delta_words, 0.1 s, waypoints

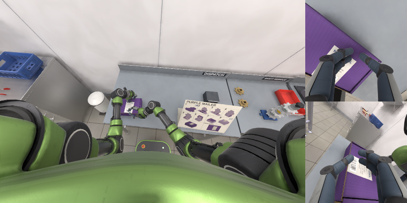R -190 811 302, -92 32 22, -4 -64 77, 10, tips 0 -14 145, 12 13 146, -12 13 147. L -193 855 447, 1 98 17, 86 -9 49, 16, tips 0 16 146, 12 -15 146, -12 -18 149. Base. Camera 961, 0 90 44, 100 0 0

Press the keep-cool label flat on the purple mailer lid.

R right 2 down 2 away 1 tipaway 5 ccw 5 tipright 5 close 6t500504500i500496500m500496500 L left 5 up 11 away 2 tipaway 0t500501500i500500500m500500500 B500500500
